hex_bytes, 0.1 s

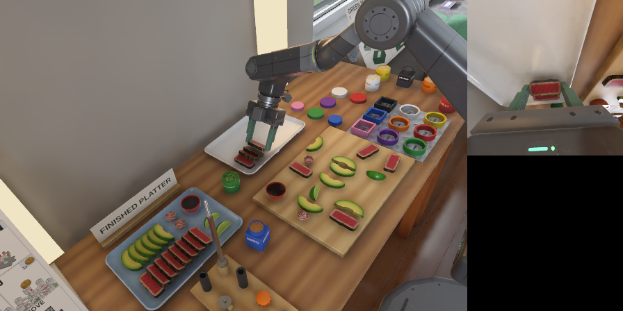R -3 657 779, -31 89 -35, 75 0 -66, 64. Base. Camera 693, -8 67 74, 99 12 0

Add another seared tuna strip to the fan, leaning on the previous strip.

80D8038188008008006FC800800800
